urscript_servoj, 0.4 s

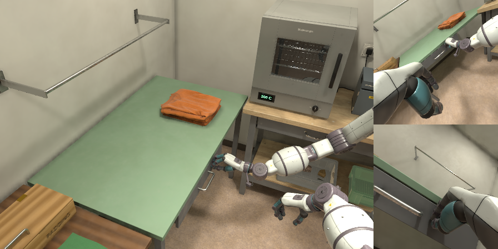R joints 33 19 -49 68 -85 -39 122, 805 -105 730, 80 0 -60, 60 -1 80, 0, tips 21 50 153, 30 64 154, 6 61 154. L joints 21 73 -55 144 10 -61 66, 367 220 884, 1 -1 -100, -97 23 -1, 38, tips 21 -29 153, 30 -87 154, 6 -87 154. Torso joints 550. Base. Camera 405 1175 1938, 34 -75 -57, -91 -42 1
servoj([0.5755, 0.3322, -0.8589, 1.1795, -1.4790, -0.6832, 2.1211]) # right
rq_move(255) # right
set_thumb([0.021, 0.050, 0.153]) # right
set_index([0.030, 0.064, 0.154]) # right
set_middle([0.006, 0.061, 0.154]) # right
servoj([0.3739, 1.2689, -0.9539, 2.5117, 0.1731, -1.0727, 1.1505]) # left
rq_move(174) # left
set_thumb([0.021, -0.029, 0.153]) # left
set_index([0.030, -0.087, 0.154]) # left
set_middle([0.006, -0.087, 0.154]) # left
set_torso([0.550])
set_base([0.000, 0.000, 0.0000])

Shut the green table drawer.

servoj([0.6050, 0.3144, -0.9144, 1.0837, -1.6208, -0.7678, 2.2866]) # right
set_thumb([0.021, 0.052, 0.152]) # right
set_index([0.030, 0.062, 0.154]) # right
set_middle([0.006, 0.062, 0.154]) # right
servoj([0.3748, 1.2681, -0.9538, 2.5105, 0.1748, -1.0725, 1.1494]) # left
set_index([0.030, -0.087, 0.155]) # left
set_middle([0.006, -0.087, 0.155]) # left
set_base([0.000, 0.000, 0.0001])
